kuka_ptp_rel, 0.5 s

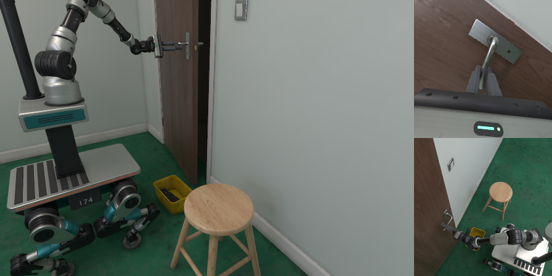R joints -45 36 -18 102 52 -52 42, 720 213 1000, 99 -16 0, -6 -39 -92, 16. Torso joints 24. Camera -41 -1198 1120, 52 74 -43, 82 -57 2

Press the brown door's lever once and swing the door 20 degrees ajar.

PTP_REL {A1 -3.91, A2 -3.29, A3 2.75, A4 2.56, A5 9.89, A6 -6.21, A7 0.89}
GRIP(0.4)
